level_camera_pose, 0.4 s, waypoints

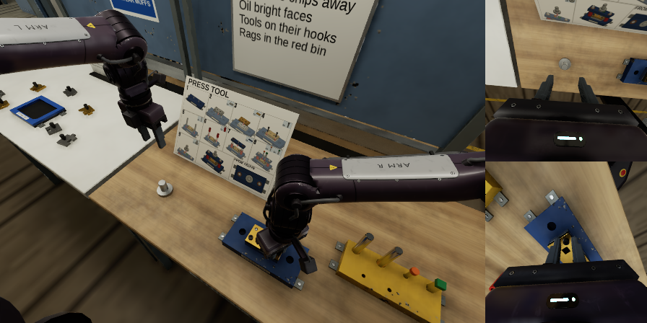R 89 591 217, 0 100 0, -88 0 -47, 20. L -250 445 473, 0 100 0, 86 0 -51, 49. Base. Camera 667, 0 75 66, 100 0 0
R522648304500600500412500453020 L437611368500600500586500449049 B500500500

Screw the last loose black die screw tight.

R522648304499600500484500401020
